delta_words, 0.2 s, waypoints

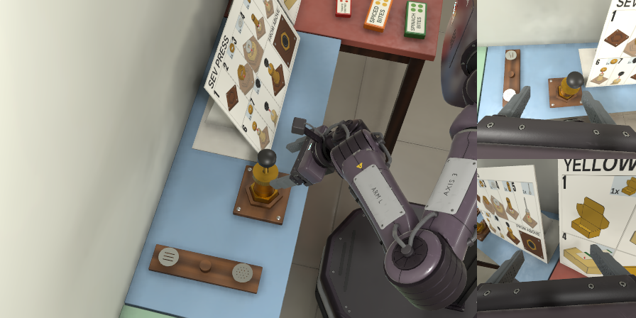R 192 1292 1430, -65 65 -40, -32 25 91, 110. L 106 1252 760, -56 80 24, 39 0 92, 85. Camera 1500, 1 85 53, 100 -1 0

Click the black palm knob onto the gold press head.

R right 0 tipaway 0 L right 2 up 9 near 23 tipnear 1 tipright 2 open 6
